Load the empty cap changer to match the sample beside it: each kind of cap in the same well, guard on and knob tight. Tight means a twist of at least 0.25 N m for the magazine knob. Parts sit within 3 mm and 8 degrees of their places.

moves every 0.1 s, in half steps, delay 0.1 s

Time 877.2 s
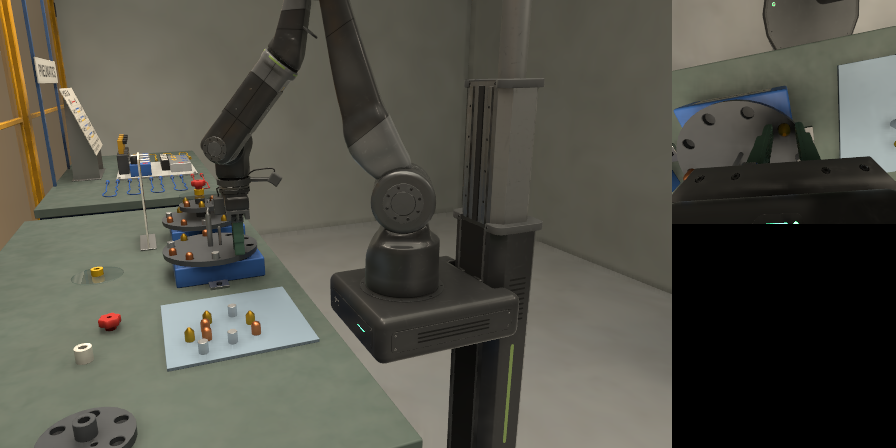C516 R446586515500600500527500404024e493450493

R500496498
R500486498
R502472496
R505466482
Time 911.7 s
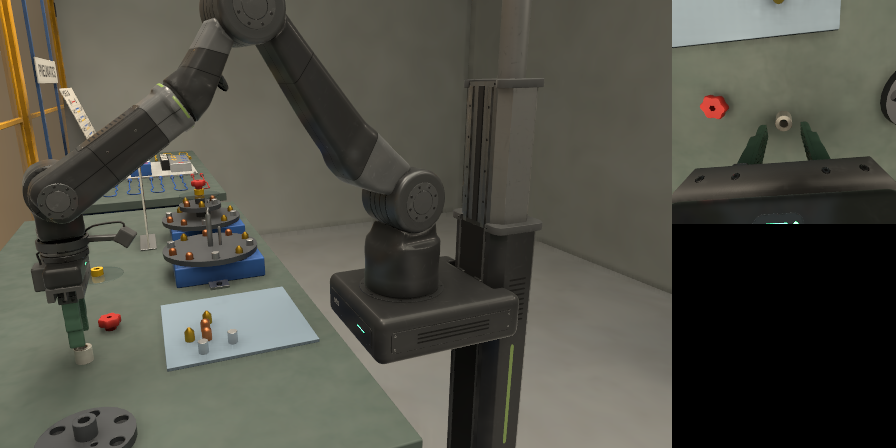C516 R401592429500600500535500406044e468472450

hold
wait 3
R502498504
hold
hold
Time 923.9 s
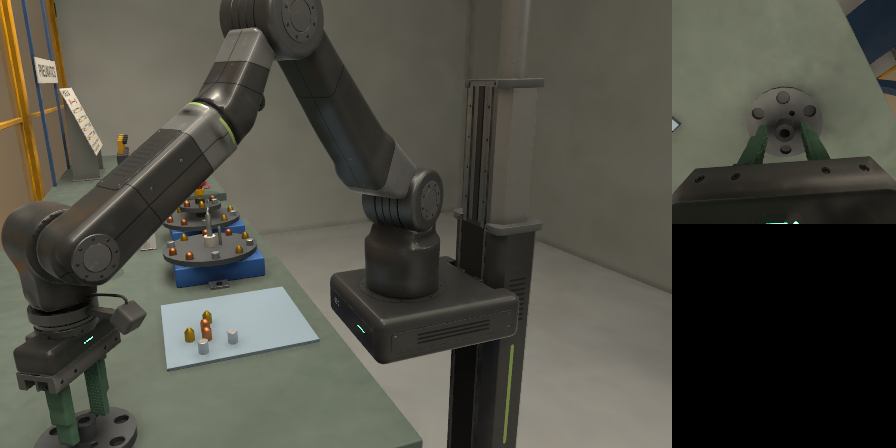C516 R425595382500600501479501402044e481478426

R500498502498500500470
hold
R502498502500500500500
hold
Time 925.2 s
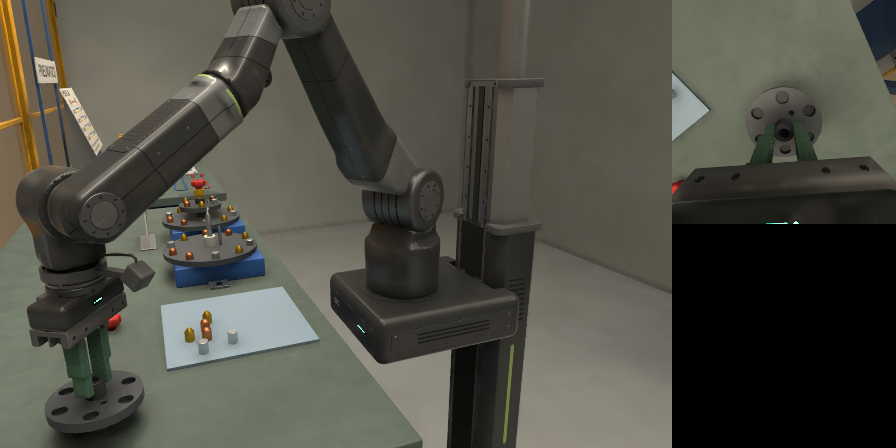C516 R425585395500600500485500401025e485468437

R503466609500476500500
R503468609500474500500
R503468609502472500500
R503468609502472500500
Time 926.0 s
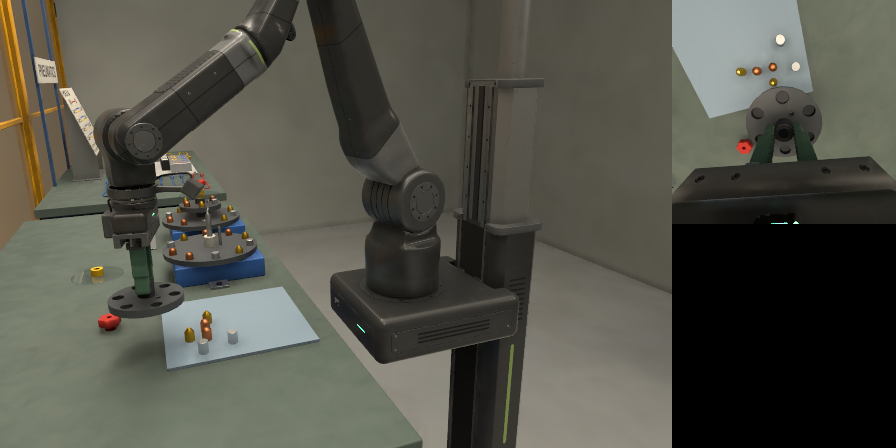C516 R426572441500600499524499403025e493453464

R504470607502474500500
R504472607500474500500
R503472609500472500500
R503470609502472500500
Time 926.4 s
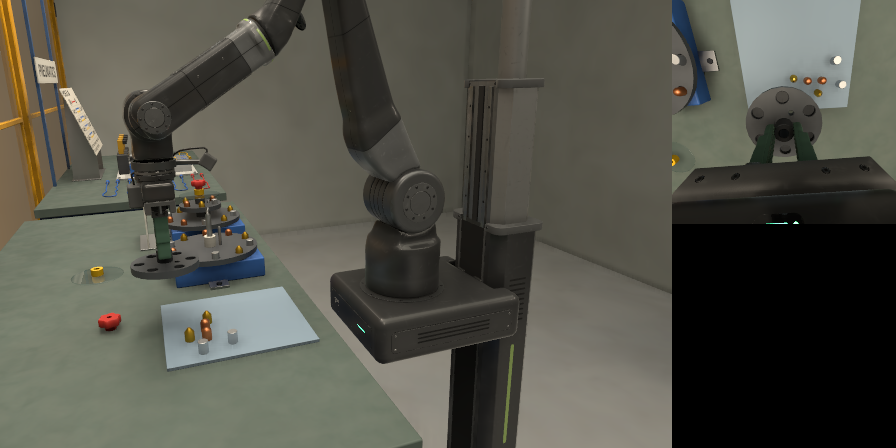C516 R426566463500600499543499410025e497449475

R503470609502472500500
R503472609502474500500
R503474609502474500500
R503474609502472500500
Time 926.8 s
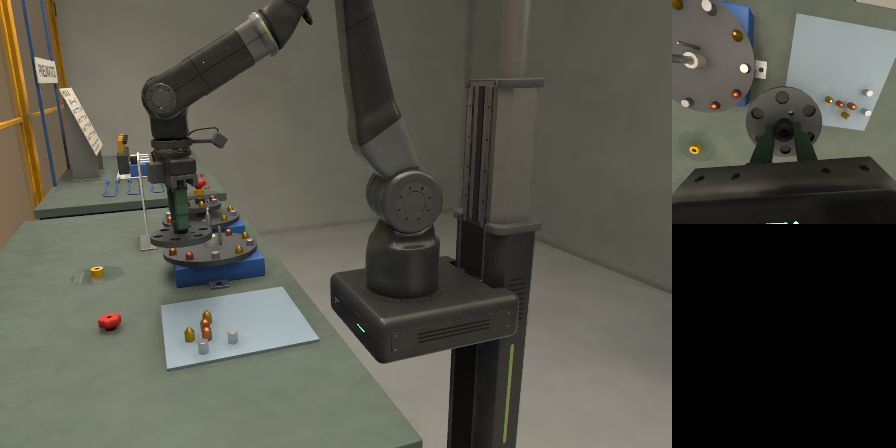C516 R427561486500600500560500420025e502447483

R503472609502472500500
R503474609502474500500
R503474609502474500500
R502478606500478500500
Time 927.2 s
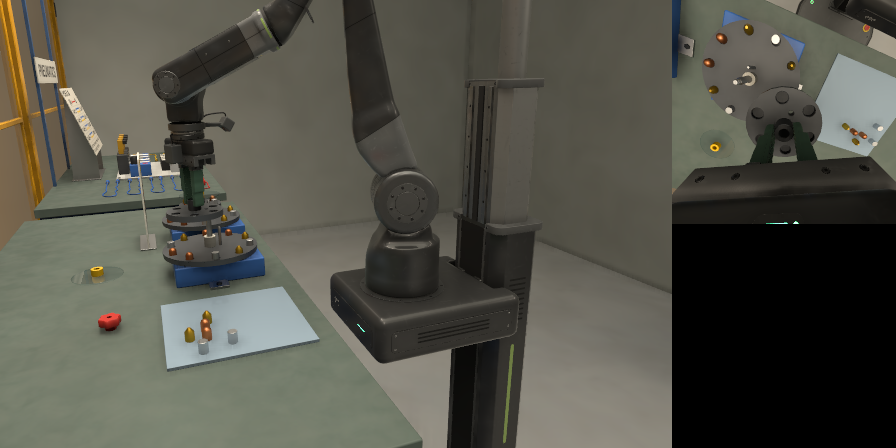C516 R428556509500600500575500434025e503447490

R502482600500486500500
R500492578502492500500
R500504548
R500510522
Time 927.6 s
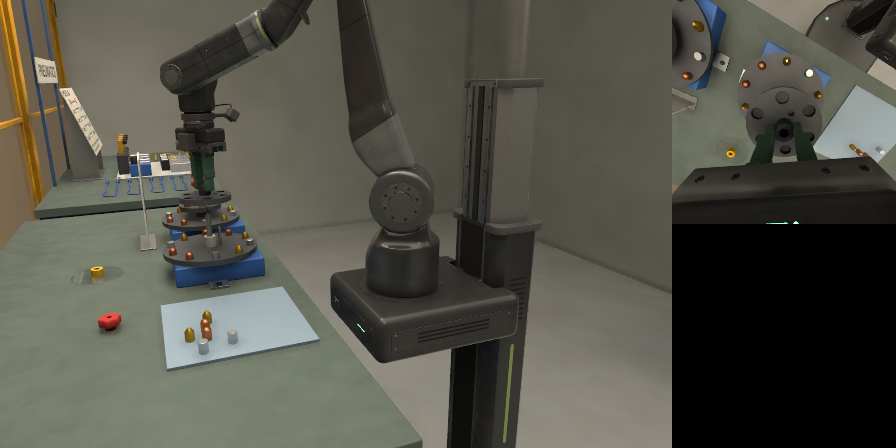C516 R428554526500600500580500439025e501447495

hold
hold
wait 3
R502498496
R502498494
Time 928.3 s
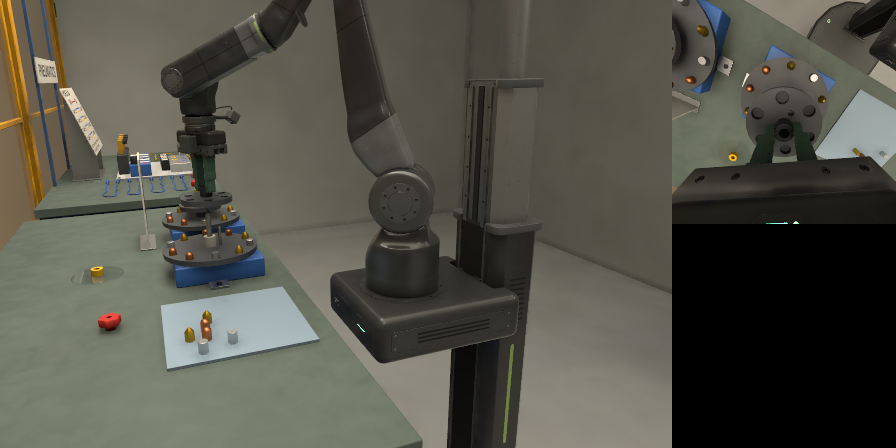C516 R428555527500600500579500439025e500448495

hold
hold
hold
R500510500
R500522500
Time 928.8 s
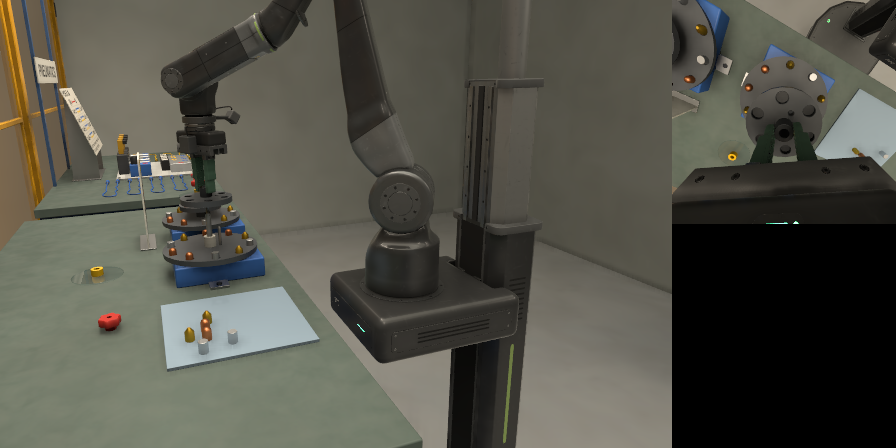C516 R428555527500600500579500439025e500448495

R502532500
R502536498
R502544498
R502550498
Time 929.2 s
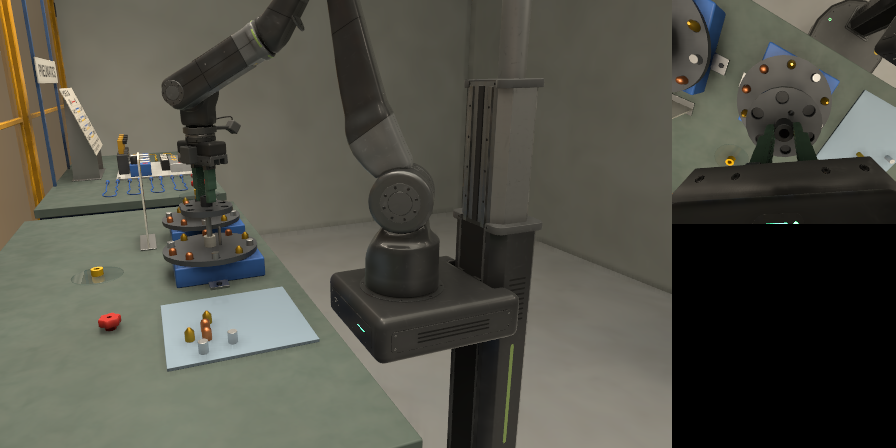C516 R428563527500600500579500439025e495449496

R502546498
R502538498
R502528500
R502522498500500500515
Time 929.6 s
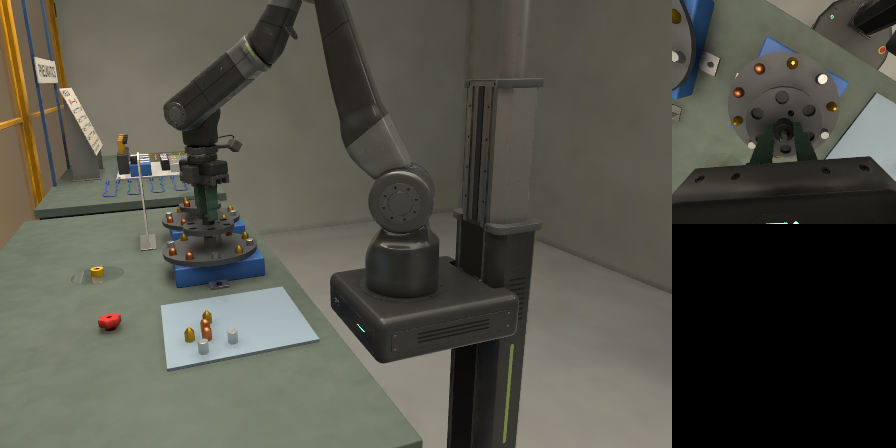C516 R428573527500600500579500439025e489452497

R502512498500500500513
hold
hold
hold
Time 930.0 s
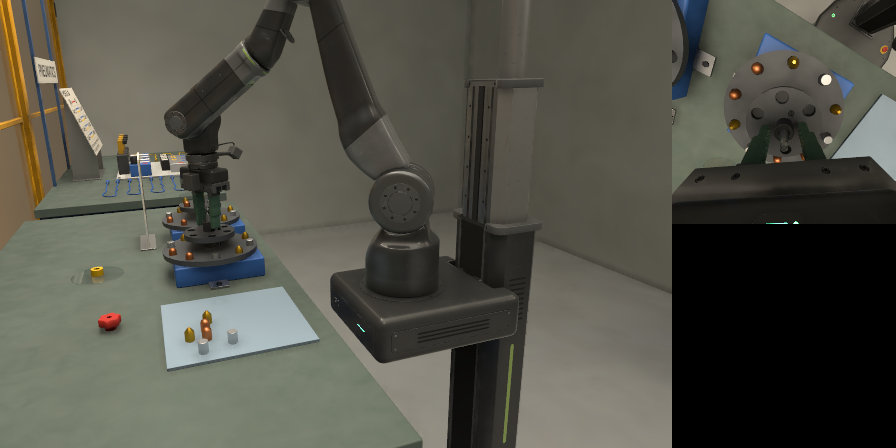C516 R428575527500600500579500439040e488452497

R502486500
R502470500
R502448498
R502434494500500500488
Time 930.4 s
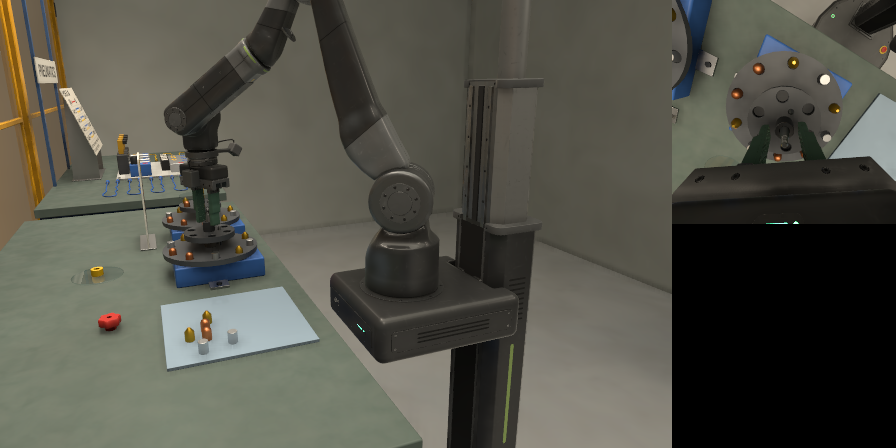C516 R428571527500600500579500439038e492451497

R508440481
R515462461500504500500
R523488434500508500500
R529506412500514500500
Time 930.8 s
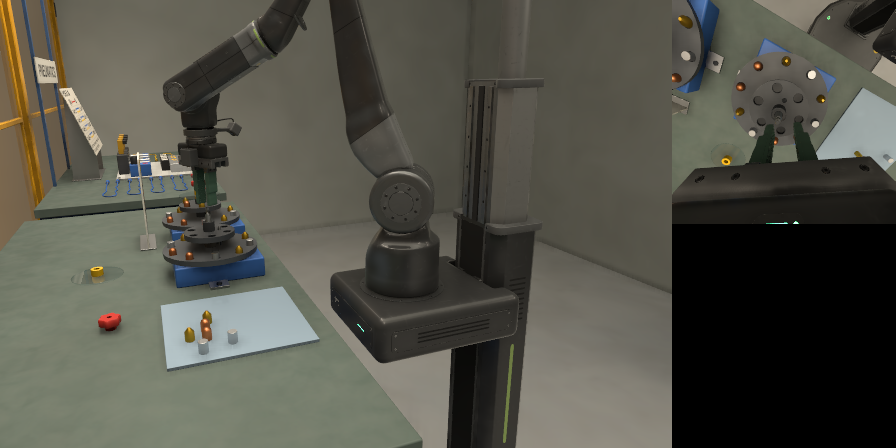C516 R430561521500600500578500438026e501447493

R534518402500518500500
R534524400500520500500
R534526398498520500500
R534528398498520500500
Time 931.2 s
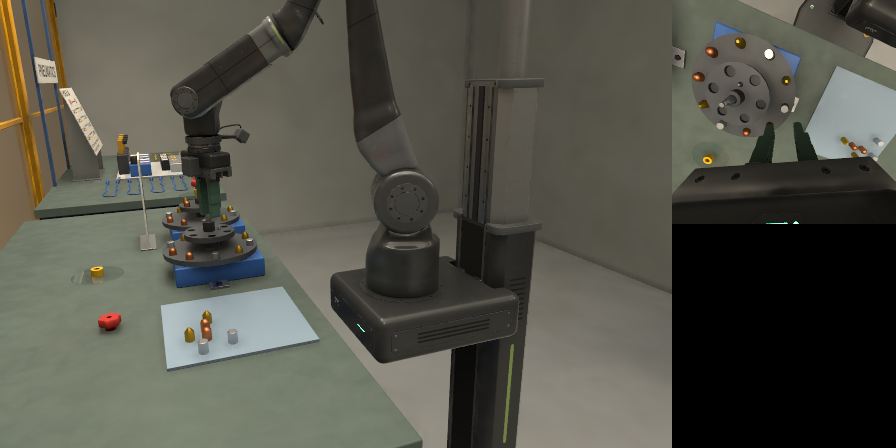C516 R437565500500600501569501428026e506446486

R534528400498520500500
R534530400500520500500
R534530400500520500500
R534532400498520500500
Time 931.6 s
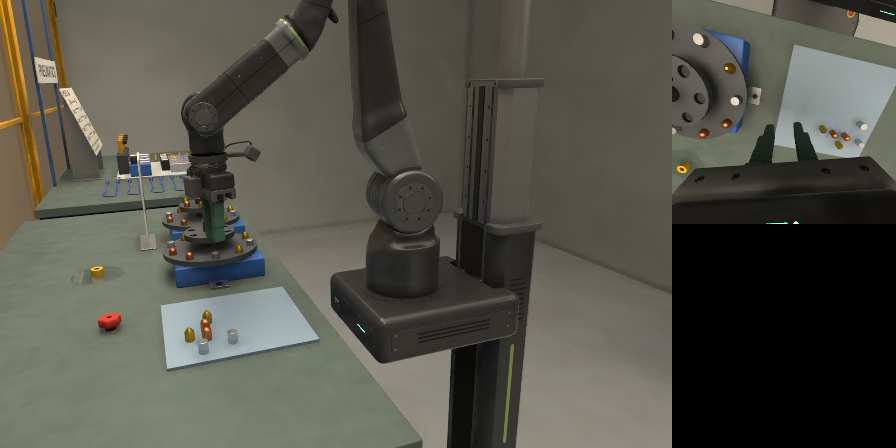C516 R444571479500600501558501419026e508446480

R532532402498520500500
R532534402498520500500
R532536402498520500500
R532538404498520500500
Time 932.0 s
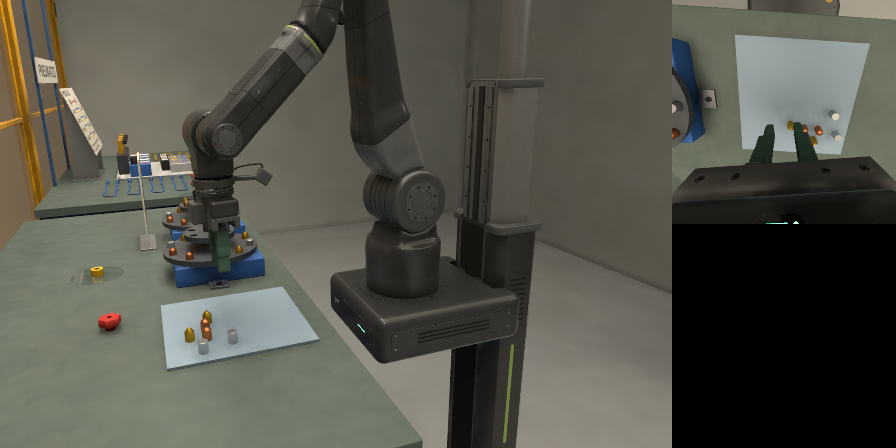C516 R451578458500600501545501411026e506447471

R529540410498516500500
R526544422498512500500
R516540449
R508532477498502500500
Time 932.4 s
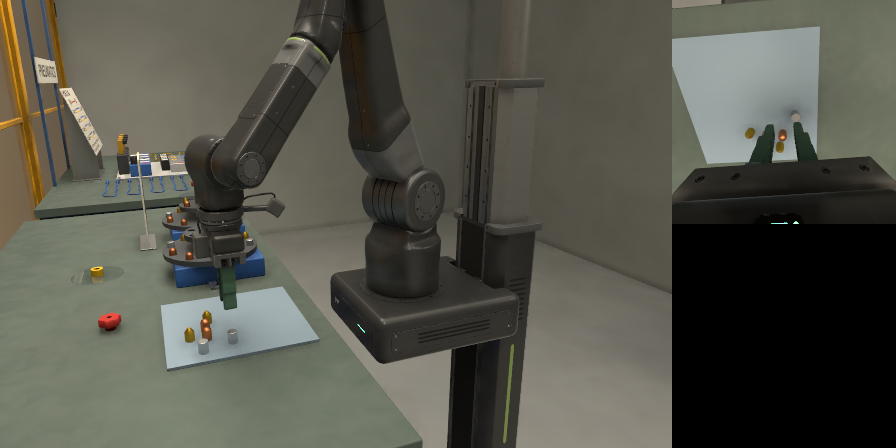C516 R456587441500600501535501406026e502451460

R502518494
hold
hold
hold
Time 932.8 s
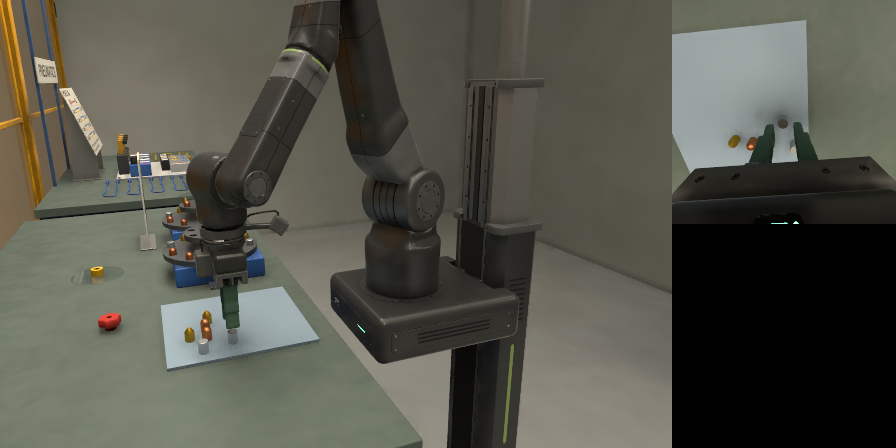C516 R457590439500600500535500406026e500452458

hold
hold
R500500502
R500500504
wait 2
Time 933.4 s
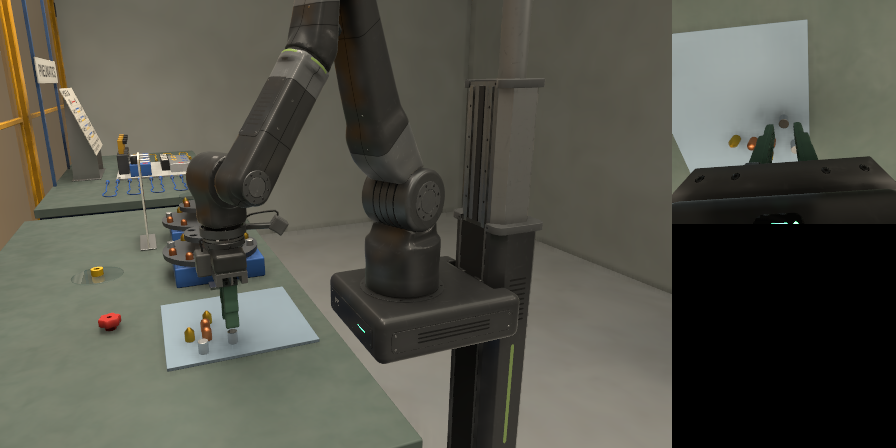C516 R457590439500600500535500406026e500452458

hold
R502512500
R502524500
R502530500
R502528502
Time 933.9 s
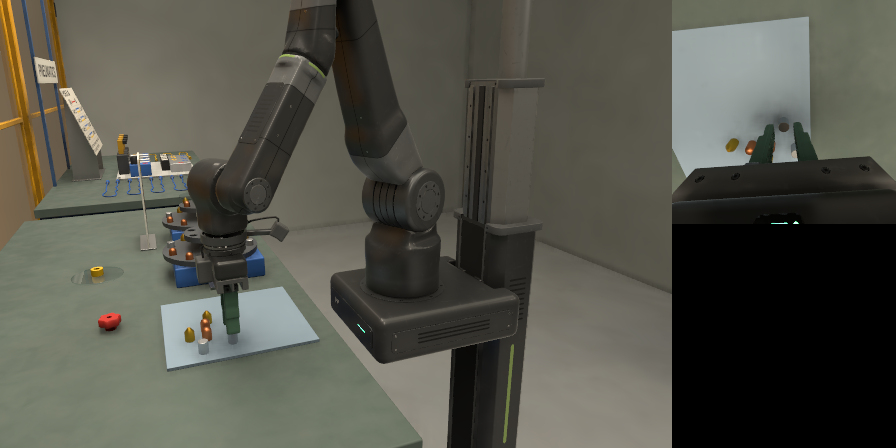C516 R457595439500600500535500406026e497454455

R502516502
R502506502
hold
R502498502500500500482
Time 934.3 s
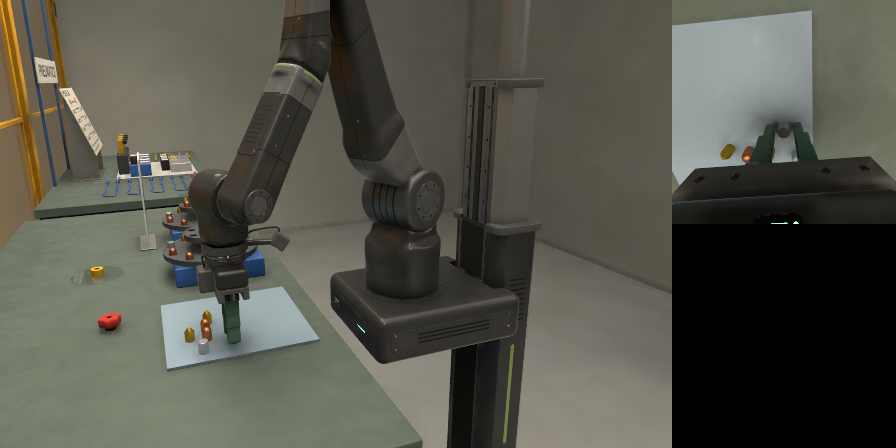C516 R457597439500600500535500406026e495455453

hold
hold
hold
hold
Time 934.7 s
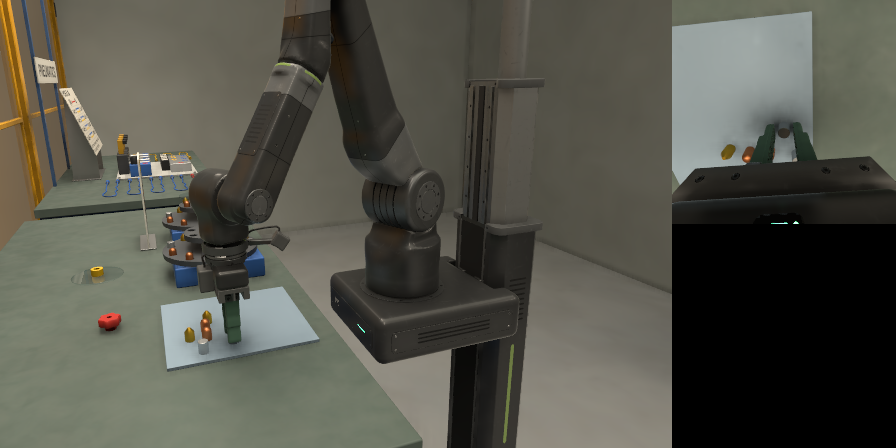C516 R457597439500600500535500406015e495455454

hold
R500492500
R500478500
R497458514
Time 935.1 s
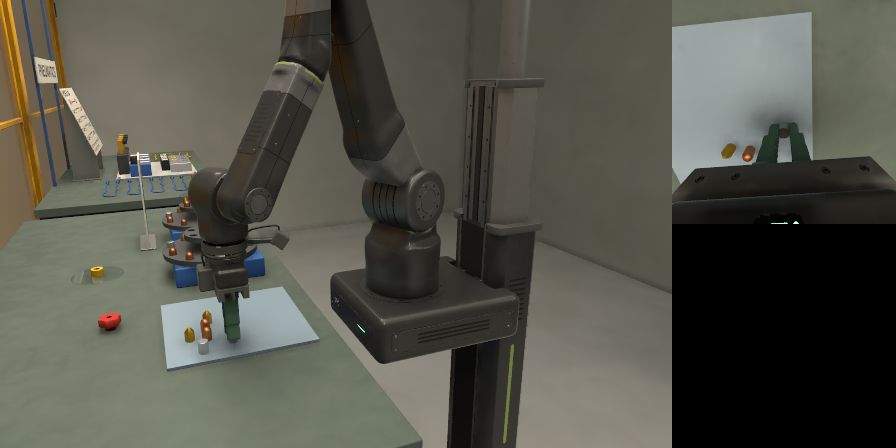C516 R457595439500600500535500406015e497454455

R491442535
R481436559
R474440580
R468448596
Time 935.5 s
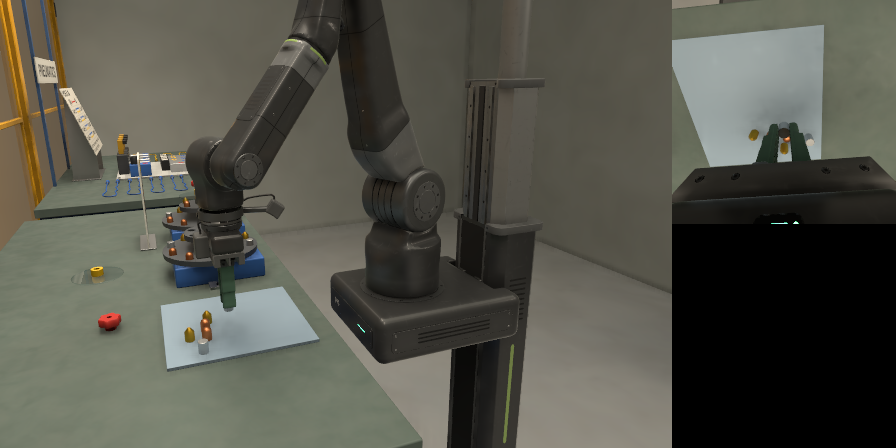C516 R453582450500600500535500406015e504448468

R468454602
R466458604
R466460604
R466462604
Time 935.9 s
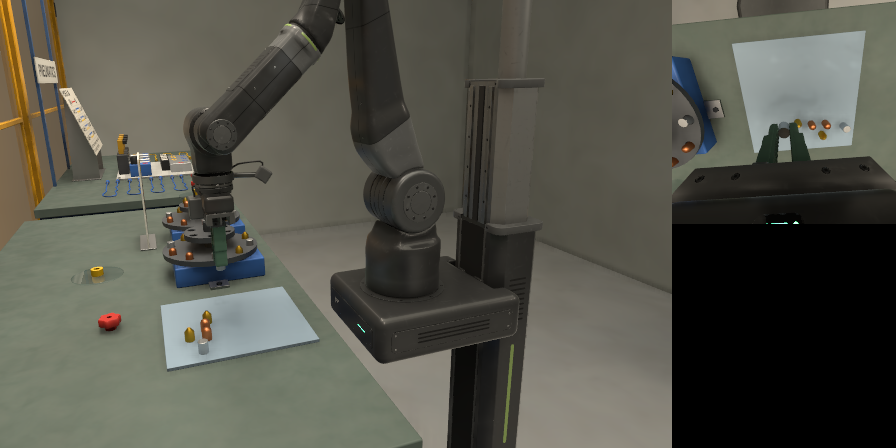C516 R446573472500600499535499406014e508446479

R466464604
R466464604
R466466606
R466468606
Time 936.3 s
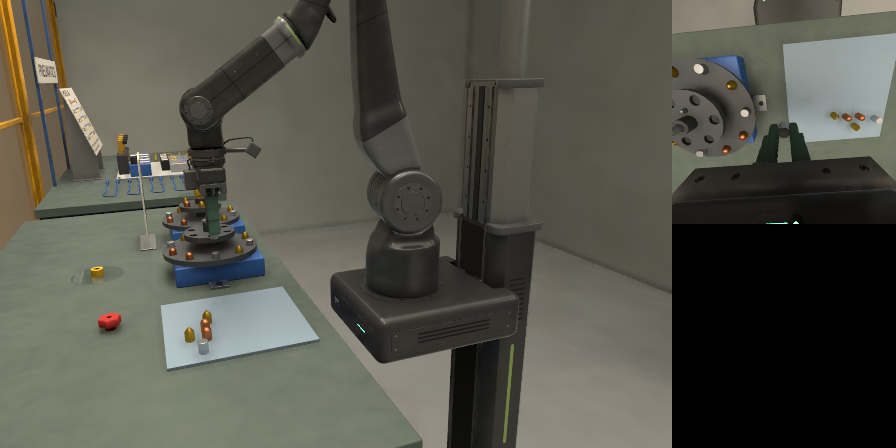C516 R439565494500600499535499406015e507445486

R466470606
R464472605
R463474607
R463484607
